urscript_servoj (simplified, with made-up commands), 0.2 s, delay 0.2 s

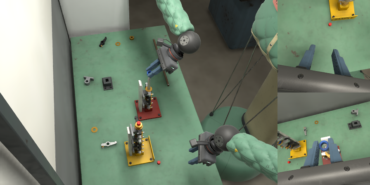R joints 88 30 -109 129 30 -88 -72, 657 -1 1060, 72 -1 -70, -1 -100 0, 22. L joints 99 74 -134 133 43 -47 -123, 564 350 940, 39 -15 -91, -35 -94 0, 40. Torso joints 821. Base. Camera 856 728 1981, -12 -56 -82, -98 20 0
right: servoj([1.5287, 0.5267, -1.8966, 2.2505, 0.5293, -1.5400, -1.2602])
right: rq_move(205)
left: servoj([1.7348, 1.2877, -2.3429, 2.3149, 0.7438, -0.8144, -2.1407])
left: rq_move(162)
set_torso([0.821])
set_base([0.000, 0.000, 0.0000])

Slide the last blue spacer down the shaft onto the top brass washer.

right: servoj([1.4937, 0.5222, -1.9224, 2.2304, 0.4803, -1.5266, -1.2479])
right: rq_move(221)
set_base([0.000, 0.000, -0.0006])
